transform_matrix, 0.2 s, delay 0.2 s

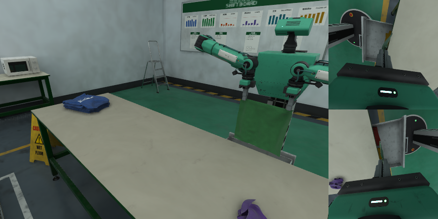R 422 -103 1094, -3 0 -100, -100 1 3, 3. L 421 137 1094, -3 0 -100, 100 -1 -3, 2. Base. Camera 1565 293 1459, -68 -64 -37, -69 73 0
right matrix: -0.011 -0.999 -0.033 0.422 -1.000 0.011 0.001 -0.103 -0.001 0.033 -0.999 1.094; gripper: 0.003
left matrix: 0.010 0.999 -0.033 0.421 1.000 -0.010 -0.002 0.137 -0.002 -0.033 -0.999 1.094; gripper: 0.002
base: 0.000 0.000 0.000

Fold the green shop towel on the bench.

right matrix: -0.011 -0.997 -0.073 0.420 -1.000 0.011 -0.001 -0.103 0.002 0.073 -0.997 1.030; gripper: 0.001
left matrix: 0.010 0.997 -0.076 0.420 1.000 -0.010 0.002 0.137 0.001 -0.076 -0.997 1.031; gripper: 0.001
